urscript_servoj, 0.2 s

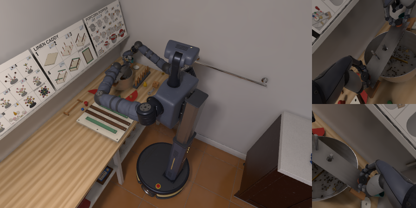R joints 54 28 -23 70 43 -78 -7, 701 -284 1000, 0 0 -100, 95 31 0, 20, tips 14 29 124, 25 64 125, 6 65 125, -10 40 61, -21 40 55. L joints 80 12 -83 79 48 -72 59, 635 -38 999, 0 1 -100, -98 20 0, 21, tips 16 -27 124, 24 -63 125, 6 -64 124, -10 -40 61, -21 -40 55. Torso joints 742. Base. Camera -334 761 2090, 36 -56 -75, -79 -60 7
servoj([0.9389, 0.4828, -0.4069, 1.2168, 0.7560, -1.3568, -0.1250]) # right
rq_move(201) # right
set_thumb([0.014, 0.029, 0.124]) # right
set_index([0.025, 0.064, 0.125]) # right
set_middle([0.006, 0.065, 0.125]) # right
set_ring([-0.010, 0.040, 0.061]) # right
set_little([-0.021, 0.040, 0.055]) # right
servoj([1.3910, 0.2017, -1.4563, 1.3712, 0.8385, -1.2554, 1.0245]) # left
rq_move(200) # left
set_thumb([0.016, -0.027, 0.124]) # left
set_index([0.024, -0.063, 0.125]) # left
set_middle([0.006, -0.064, 0.124]) # left
set_ring([-0.010, -0.040, 0.061]) # left
set_little([-0.021, -0.040, 0.055]) # left
set_torso([0.742])
set_base([0.000, 0.000, 0.0000])

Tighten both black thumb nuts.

servoj([0.9115, 0.4440, -0.4374, 1.3149, 0.4560, -1.4318, 0.3559]) # right
rq_move(240) # right
set_thumb([0.019, 0.059, 0.112]) # right
set_index([0.022, 0.047, 0.120]) # right
set_middle([0.005, 0.051, 0.119]) # right
set_ring([-0.010, 0.041, 0.058]) # right
set_little([-0.021, 0.040, 0.053]) # right
servoj([1.3865, 0.2767, -1.4358, 1.3495, 1.0819, -1.0354, 0.5083]) # left
rq_move(241) # left
set_thumb([0.018, -0.055, 0.114]) # left
set_index([0.021, -0.048, 0.119]) # left
set_middle([0.005, -0.051, 0.118]) # left
set_ring([-0.010, -0.040, 0.058]) # left
set_little([-0.021, -0.040, 0.053]) # left
set_base([0.000, 0.000, -0.0002])
